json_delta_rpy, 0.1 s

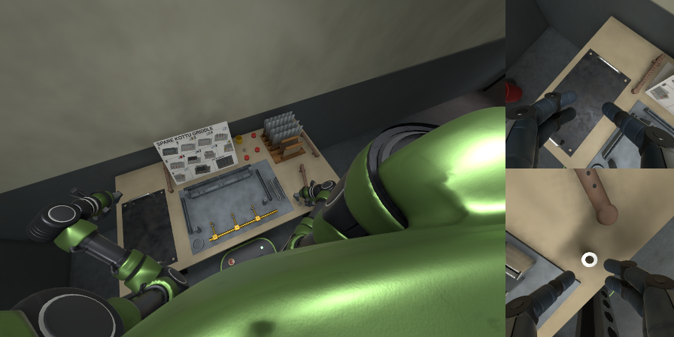R 257 -406 65, -1 0 -100, -71 -71 0, 35, tips 0 -27 145, 12 25 147, -12 26 146. L 481 414 356, 32 30 -90, 57 -82 -7, 30, tips 0 24 146, 12 -23 147, -12 -23 147. Base. Camera 92 -25 1003, 44 -19 -88, -39 -92 0

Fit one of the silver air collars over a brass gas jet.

{"right": {"position": {"x": 1.3, "y": -0.2, "z": -12.1}, "rotation": {"roll": -0.1, "pitch": -0.2, "yaw": 0.0}, "grip": 0.27, "thumb": {"thumb_x": 0.0, "thumb_y": 2.0, "thumb_z": 0.0}, "index": {"index_x": 0.0, "index_y": -2.2, "index_z": -0.1}, "middle": {"middle_x": 0.0, "middle_y": -2.2, "middle_z": 0.1}}}
